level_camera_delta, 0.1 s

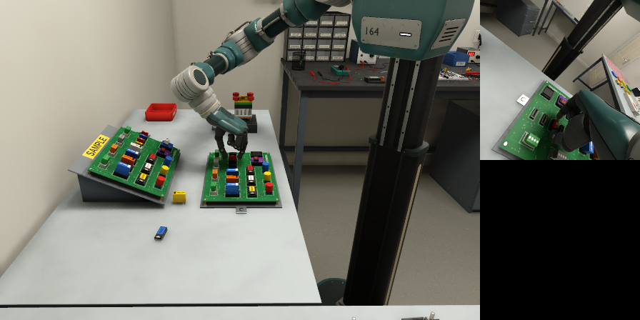R -15 411 887, 1 100 0, 100 -1 0, 15, tips 15 25 124, 15 65 126, 7 45 63, -10 43 56, -22 42 51. Base. Camera 456, 0 44 90, 100 -1 0

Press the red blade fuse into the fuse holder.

R500500500500500500499t500501500i500502500m500499505r500498504l500498504 B500500500
